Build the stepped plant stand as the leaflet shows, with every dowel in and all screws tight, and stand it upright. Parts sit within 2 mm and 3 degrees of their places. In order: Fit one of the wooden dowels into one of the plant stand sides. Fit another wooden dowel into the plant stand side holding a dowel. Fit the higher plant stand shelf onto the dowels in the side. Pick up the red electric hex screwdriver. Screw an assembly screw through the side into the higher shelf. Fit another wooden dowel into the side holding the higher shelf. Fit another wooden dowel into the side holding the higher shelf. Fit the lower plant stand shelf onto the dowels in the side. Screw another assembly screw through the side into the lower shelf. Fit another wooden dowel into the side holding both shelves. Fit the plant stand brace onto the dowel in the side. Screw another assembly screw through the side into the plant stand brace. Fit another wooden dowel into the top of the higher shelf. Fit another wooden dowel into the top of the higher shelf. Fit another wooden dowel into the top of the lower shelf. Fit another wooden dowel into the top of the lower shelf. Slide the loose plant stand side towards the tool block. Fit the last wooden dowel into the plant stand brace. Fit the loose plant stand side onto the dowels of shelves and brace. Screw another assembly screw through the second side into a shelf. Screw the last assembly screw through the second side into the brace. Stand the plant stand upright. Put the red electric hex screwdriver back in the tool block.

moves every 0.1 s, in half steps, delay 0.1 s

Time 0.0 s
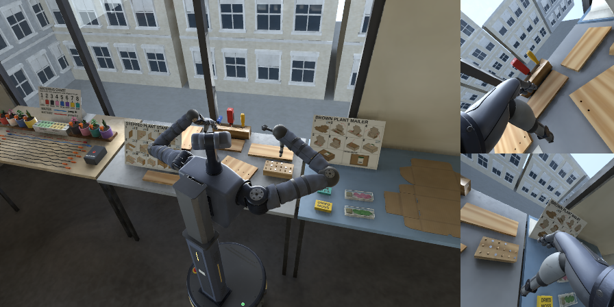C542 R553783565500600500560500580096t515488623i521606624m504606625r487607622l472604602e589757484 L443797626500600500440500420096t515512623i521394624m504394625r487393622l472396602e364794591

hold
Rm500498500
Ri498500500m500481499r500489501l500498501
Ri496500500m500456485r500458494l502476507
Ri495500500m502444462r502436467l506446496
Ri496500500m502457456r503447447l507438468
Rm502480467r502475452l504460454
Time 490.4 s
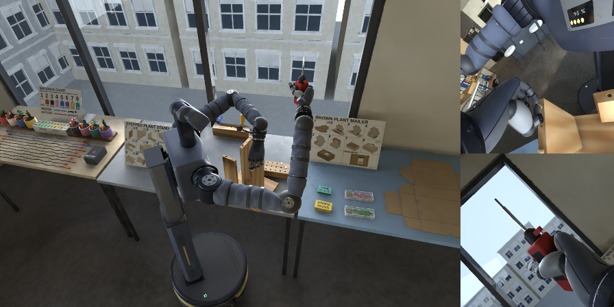C542 R554673546451493587584472546000t524533625i521547613m506533595r492532595l474544604e538742440 L507774523499600496527504596000t517462605i519444608m507455563r489457556l478458551e483731618

L500502497t500501500i500499500
L498500499t500502500i500497500
L498496499t500504500i500495500
L498494499t500506500i499493500m500500501r500500501l500500501
L499488502m500501505r500500502l501502503
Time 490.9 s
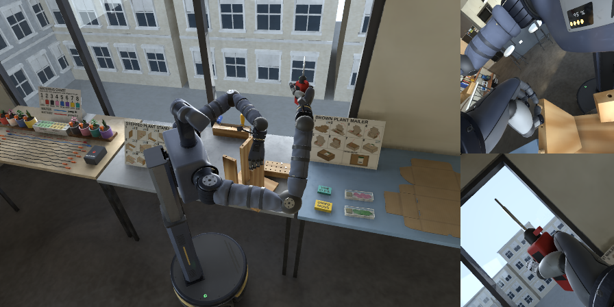C542 R555673545451493587585472545000t524533625i521547613m506533595r492532595l474544604e538742440 L507774522499600496527504596002t518465605i519441608m507455563r489457556l478458551e483731618

L499484504t500503501m500501506r500502506l501502505
Lm500500506r500501504
L500496503t500500501m499500506l500500503
Lm499501505r500500502l500500502
Lm500500502
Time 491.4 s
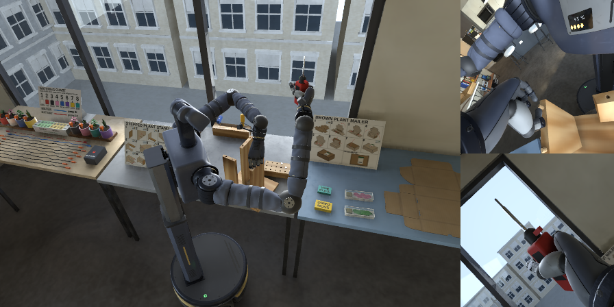C542 R555673545451493587584472545000t524533625i521547613m506533595r492532595l474544604e538742440 L507772523499600497527504596008t518469606i518437608m506456571r490459562l478460557e483730618

L498500499t500496500i501504500m500500502r500501504l501501503
Lt500495500i501505500
hold
Li500505500
Li500505500
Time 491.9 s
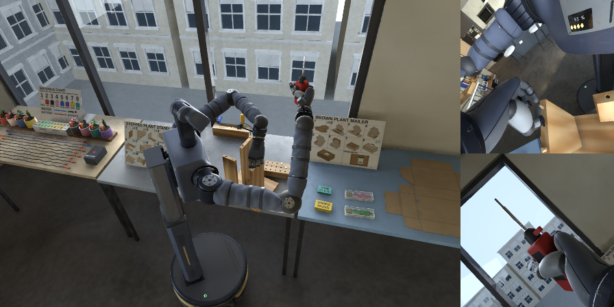C542 R555673545451493587584472546000t524533625i521547613m506533595r492532595l474544604e538742440 L507772523499600497527504596001t518464607i519441608m506456574r490460566l479461560e483730618

Lt500499500i500505500
Lt500498500i501505500
Lt500497500
Lt500497500
Lt500496500
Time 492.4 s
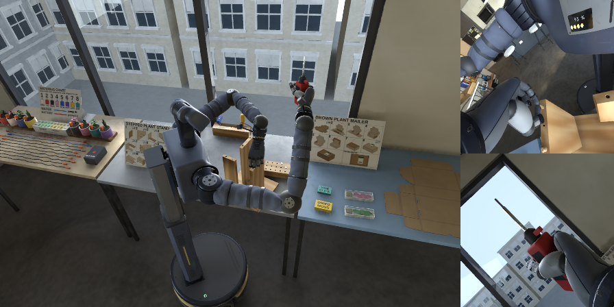C542 R555673545451493587584472545000t524533625i521547613m506533595r492532595l474544604e538742440 L507772523499600497527504596000t518462607i519448608m506456574r490460566l479461560e483730618

Lt500495499i500501499
Lt500497498i500504498
Lt501494495i501508495m500500497r500500497l501500497
Lt500499498i500504498
L498504499m500500497
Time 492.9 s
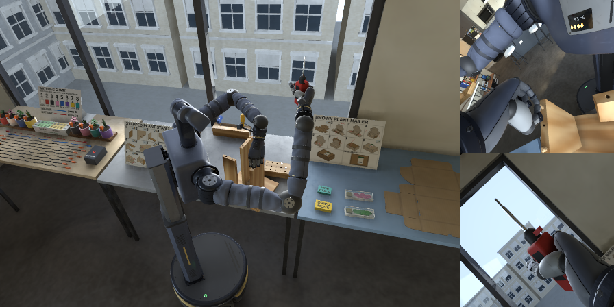C542 R555673545451493587584472545000t524533625i521547613m506533595r492532595l474544604e538742440 L507772523499600497527504596000t517460606i519449607m506456572r490460564l479461558e483730618

L498510499m500500497r500500497l500500497
L499512502m500500497l500499498
L499512502r500499498
L499516502t502487493i502511493
L499520502t504476483i505520484m500500499r500499499l500499499
